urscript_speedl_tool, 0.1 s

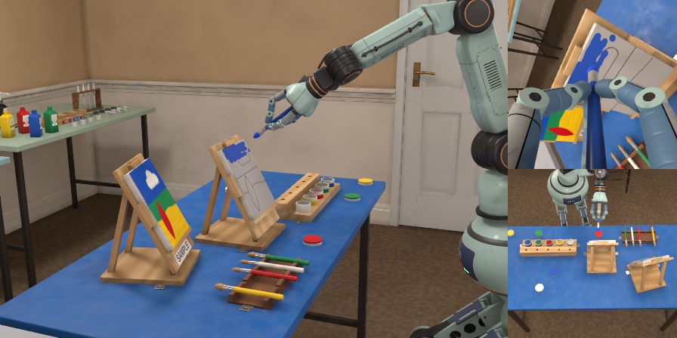R 44 285 1581, -70 62 34, 57 78 -26, 6, tips 0 -10 145, 11 6 145, -10 5 145. Base. Camera 608, 0 25 97, 100 1 0

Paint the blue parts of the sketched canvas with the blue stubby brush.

speedl(in_tool([-0.041, -0.019, 0.098, 0.04, -0.03, -0.08]), a=5)
rq_move(230)
set_thumb([0.000, -0.014, 0.010])
set_index([0.015, 0.010, 0.015])
set_middle([-0.014, 0.010, 0.015])
set_base([0.000, 0.000, 0.00])
